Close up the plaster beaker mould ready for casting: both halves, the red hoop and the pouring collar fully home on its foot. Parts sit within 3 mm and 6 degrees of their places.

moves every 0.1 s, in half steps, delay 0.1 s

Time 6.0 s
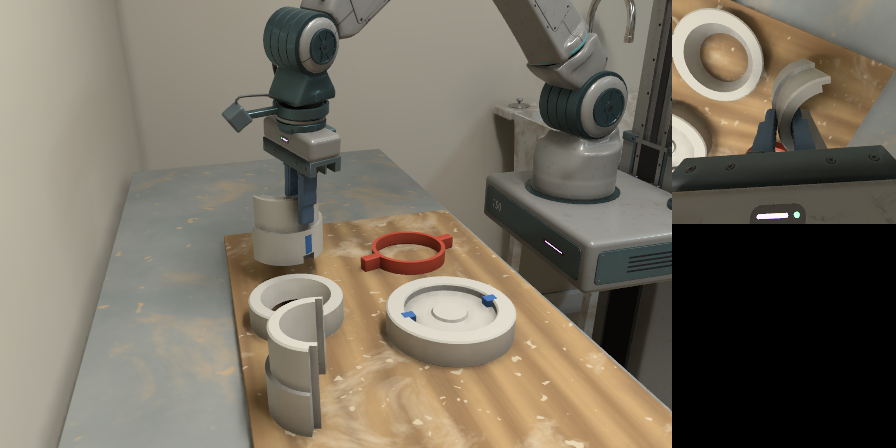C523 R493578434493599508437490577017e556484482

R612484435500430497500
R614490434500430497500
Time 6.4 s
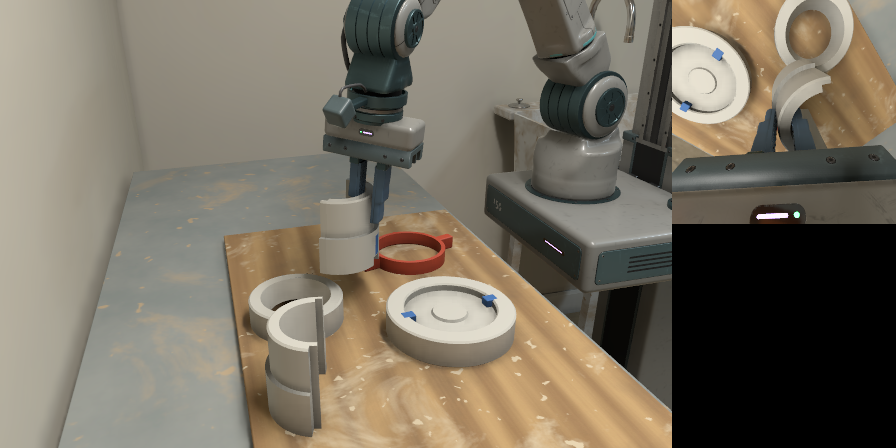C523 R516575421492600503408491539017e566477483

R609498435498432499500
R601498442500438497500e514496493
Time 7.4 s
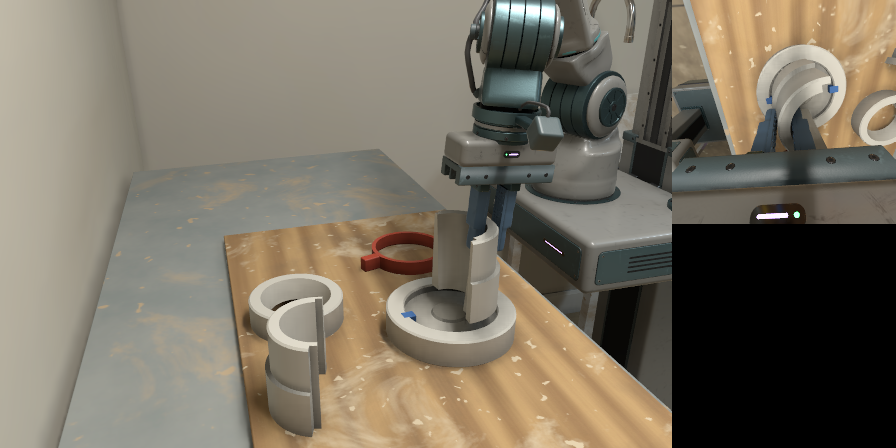C523 R546577403493600498403492476017e572476479

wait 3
R500502503
R500506506
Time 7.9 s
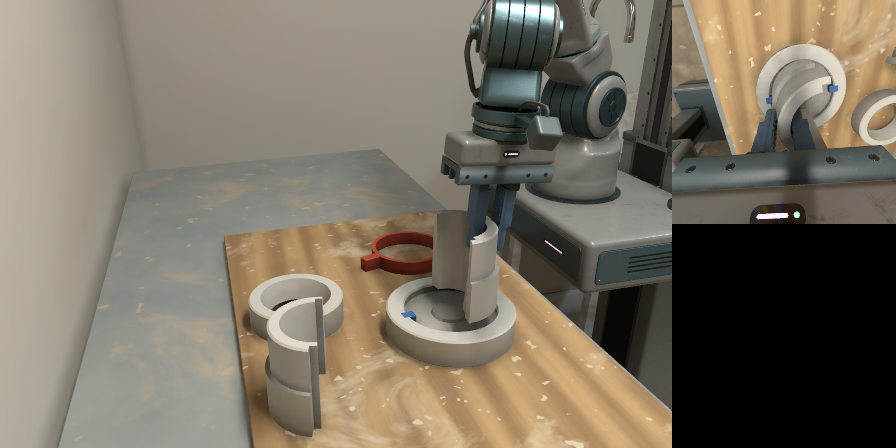C523 R546577403493600498403492476017e572476479

R501508508
R502508507
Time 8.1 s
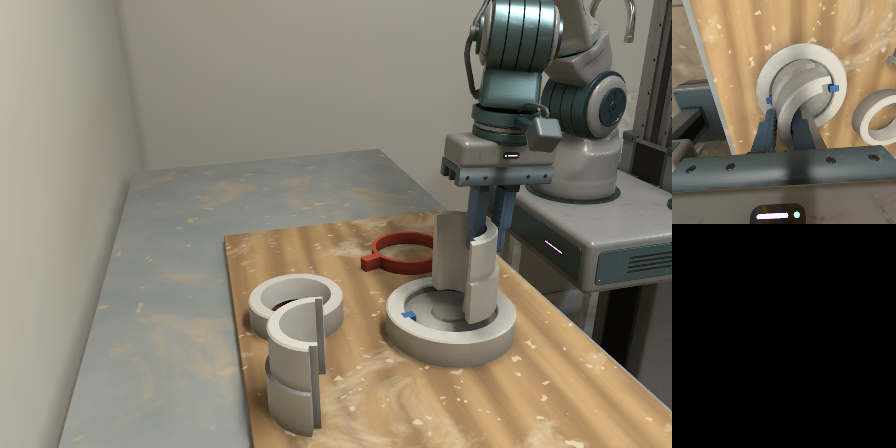C523 R546578404493600498403492476017e572476479

R502508504
R502510501
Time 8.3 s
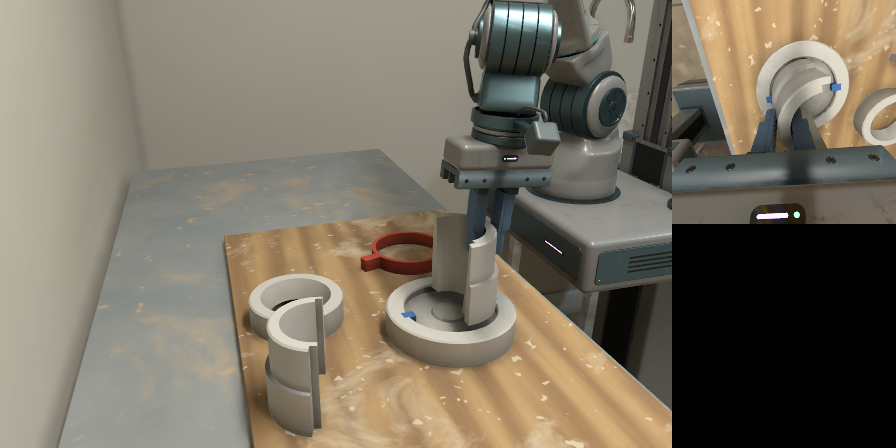C523 R546579404493600498403492476017e572476479

R502510501
R502510501
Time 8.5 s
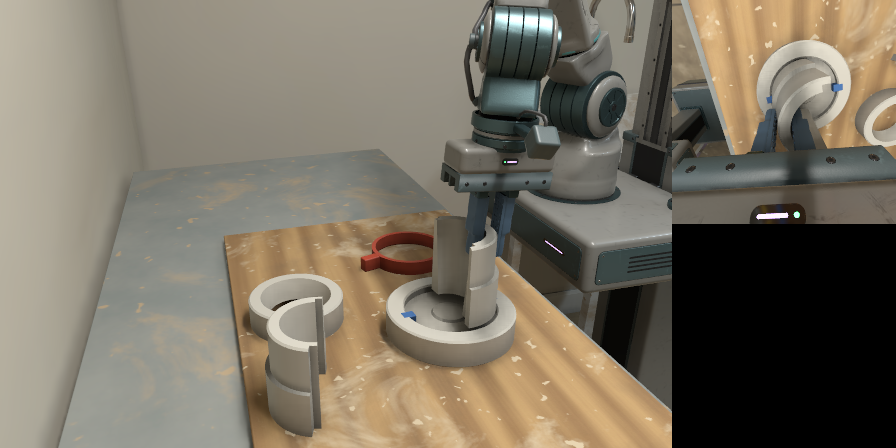C523 R546580405493600498403492476017e572476479

R502510501
R500510500
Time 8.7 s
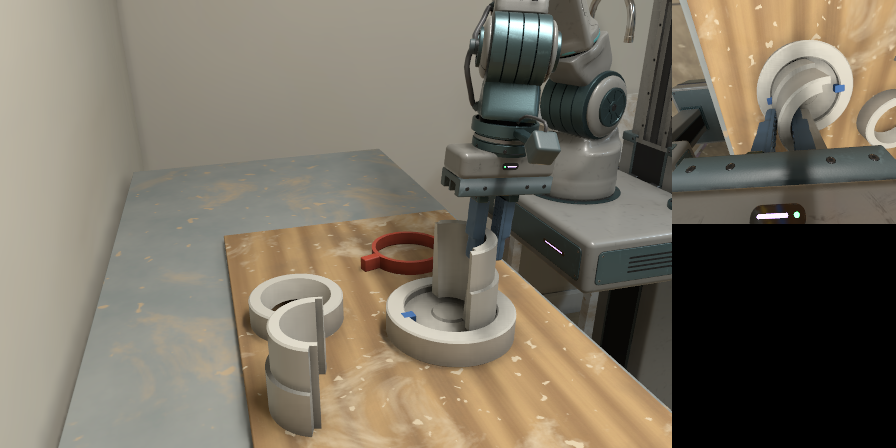C523 R547581405493600498403492476017e572476478

R500506500
hold
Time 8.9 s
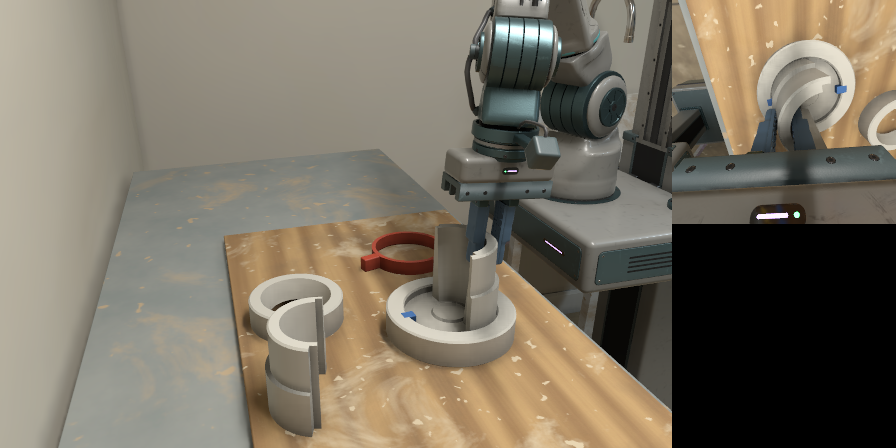C523 R547582405493600498403492476017e571476478

hold
R500502500500498500517
hold
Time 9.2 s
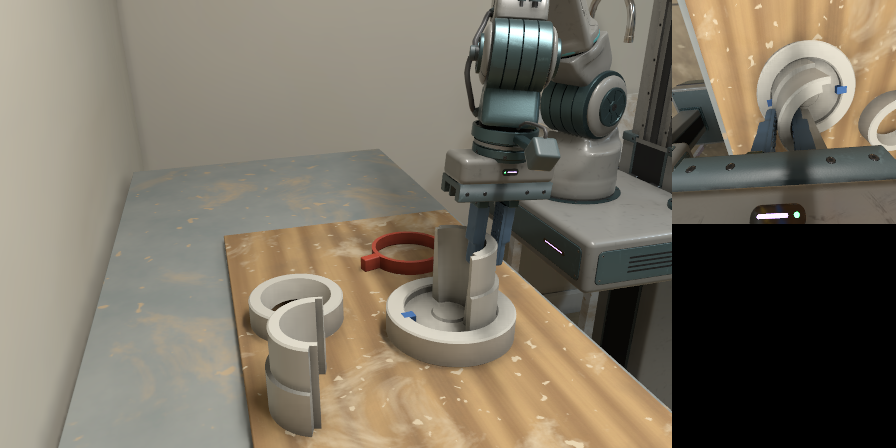C523 R547582405493600498403492476017e571476478

hold
hold
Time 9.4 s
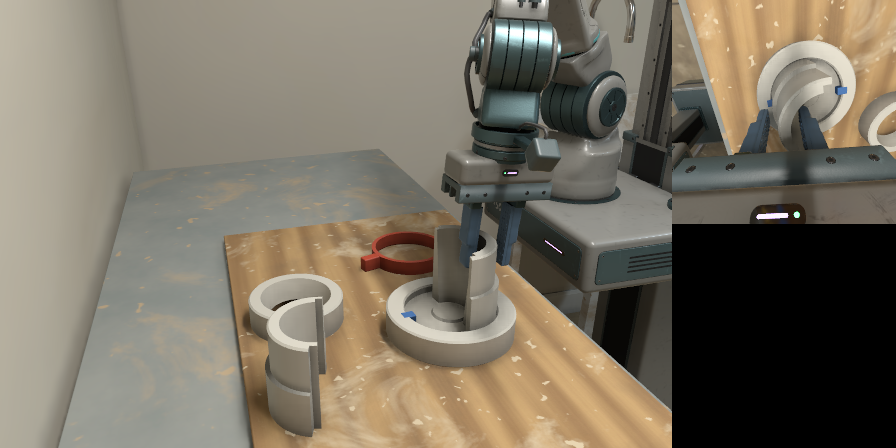C523 R547583405493600498403492475034e571477478

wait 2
R502484501
R502464501
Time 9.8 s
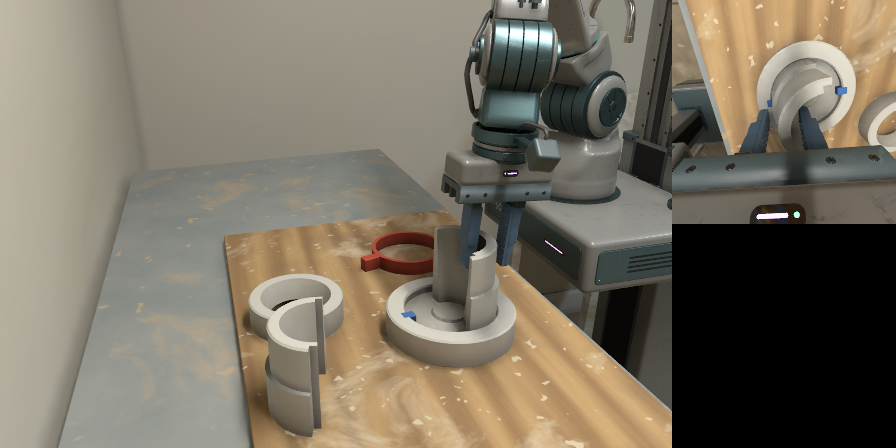C523 R547583405493600498403492475034e571477478

R494438498498504499500
R482424493497508497509
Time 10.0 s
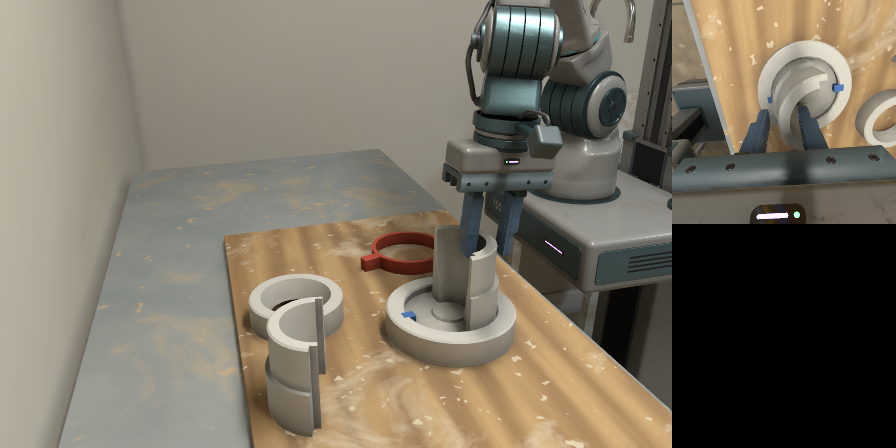C523 R547578405493600497403492475034e572476479

R456430478493518496500
R429448466488526495500
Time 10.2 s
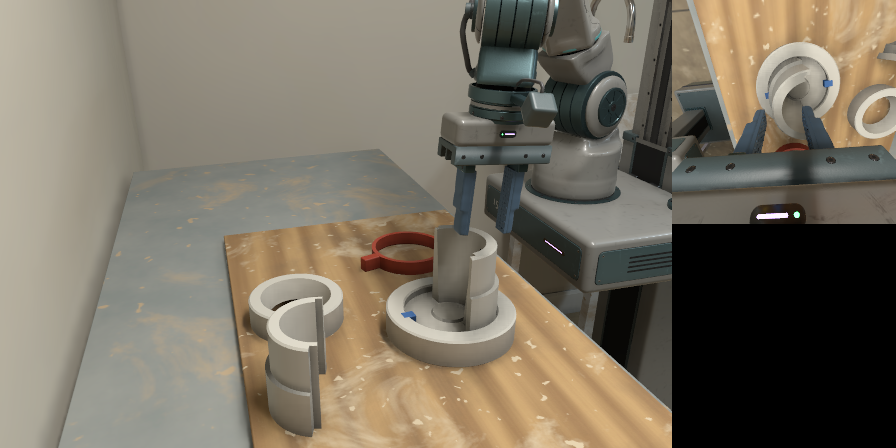C523 R544570403493600496403493479043e574474481

R407476458487530494500
R401494456485532496500
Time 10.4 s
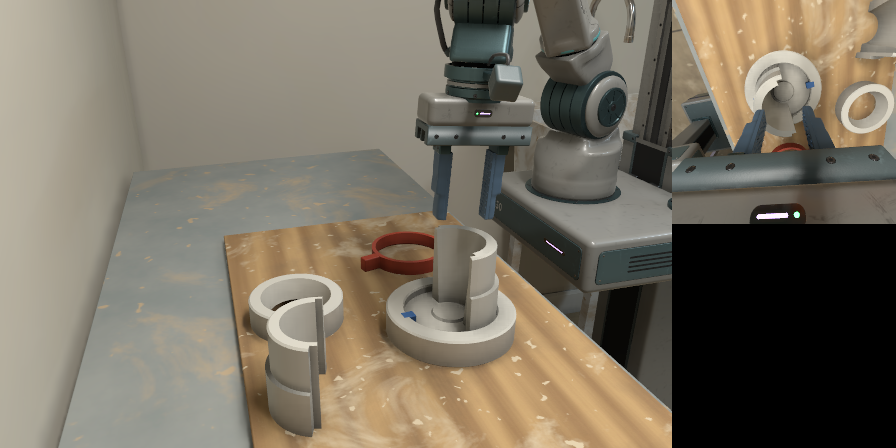C523 R536565399495600492401494489043e572475481

R401508456487534497500
R402514454486534498500
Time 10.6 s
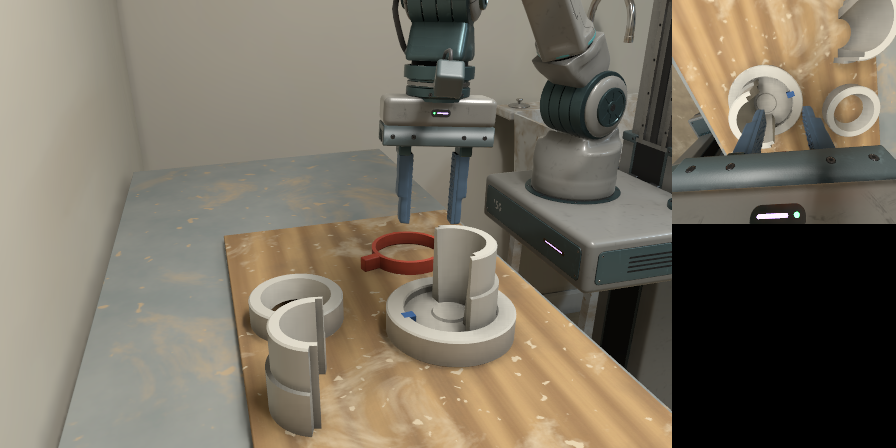C523 R526565395495599488400495501043e566479478

R401518456484532500500
R403518457484532500500
